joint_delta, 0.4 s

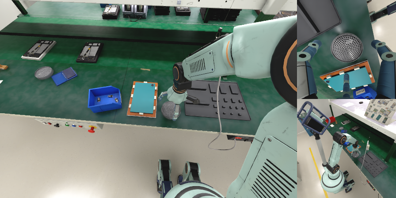R joints -16 13 119 -5 36 -105, 376 113 68, 1 1 -100, -57 82 0, 135, tips 0 -76 146, 65 38 146, -65 38 146. Torso joints 160. Base. Head 5 58. Camera 49 216 636, 53 5 -85, 9 -100 0

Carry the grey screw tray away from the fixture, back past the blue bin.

R500506499498498500501t500500500i501500500m500501501 B500500500
